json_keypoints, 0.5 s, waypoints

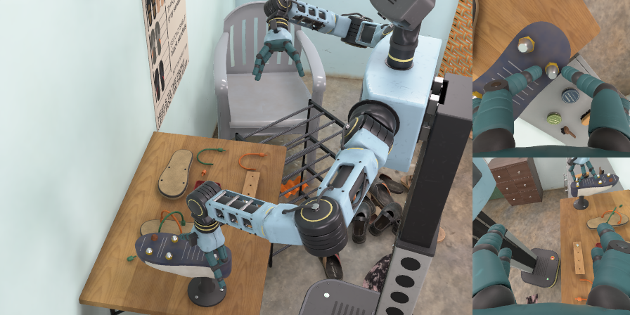R 389 -101 418, -30 80 -51, 95 24 -19, 112, tips 19 -66 131, 19 66 131, -19 66 131, -19 -66 131. L 384 443 182, 0 0 -100, -84 55 0, 23, tips 19 20 131, 19 -19 131, -19 -95 113, -19 92 115. Base. Camera -13 1266 1341, 27 -70 -66, -93 -37 0
{"right": {"points": [425.7, -197.4, 479.2, 326.6, -116.4, 430.7, 452.0, -85.3, 405.1], "thumb": [18.6, -65.9, 131.2], "index": [18.6, 65.7, 131.2], "middle": [-18.6, 65.7, 131.2], "ring": [-18.6, -65.7, 131.2]}, "left": {"points": [384.1, 442.5, 302.4, 366.0, 454.4, 182.4, 402.1, 430.7, 182.4], "thumb": [18.6, 20.1, 130.8], "index": [18.6, -19.3, 131.3], "middle": [-18.6, -94.7, 112.8], "ring": [-18.6, 91.9, 115.0]}, "base": [0.0, 0.0, 0.000]}

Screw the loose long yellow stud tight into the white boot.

{"right": {"points": [425.6, -197.4, 479.2, 326.4, -116.4, 430.8, 451.8, -85.3, 405.1]}, "left": {"points": [383.6, 443.1, 302.0, 375.1, 448.7, 182.0, 392.0, 437.6, 182.0], "thumb": [18.6, 4.6, 130.1], "index": [18.6, -7.7, 129.6], "middle": [-18.6, -95.2, 112.3], "ring": [-18.6, 91.4, 115.4]}, "base": [-0.1, 0.0, 0.000]}
